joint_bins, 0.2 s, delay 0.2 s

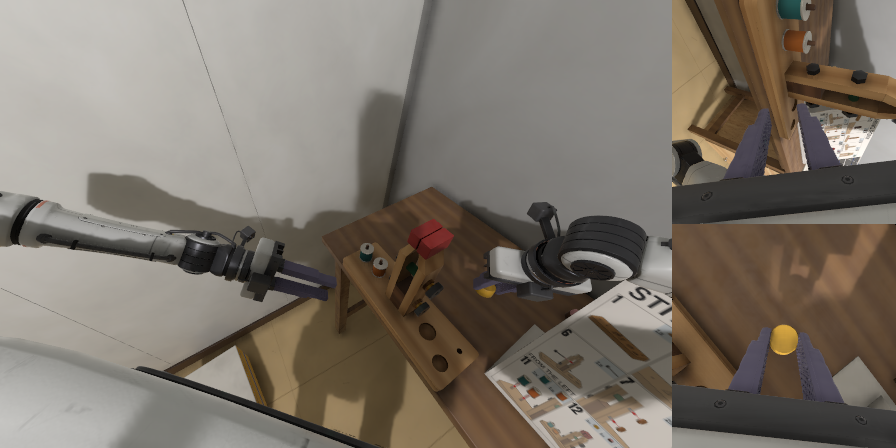R joints 89 57 -103 119 65 -70 68, 472 -241 100, 32 -1 -95, 0 -100 1, 32. L joints 93 65 -137 118 13 20 150, 372 103 102, 19 -88 -44, 35 -36 87, 33. Torso joints 394. Base. Head 15 47. Camera 147 21 562, 66 18 -73, 26 -97 0

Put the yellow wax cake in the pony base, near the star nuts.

130 138 120 142 135 151 75 45 128 128 128 128 128 128 128 66 128 128 128 128 128 128
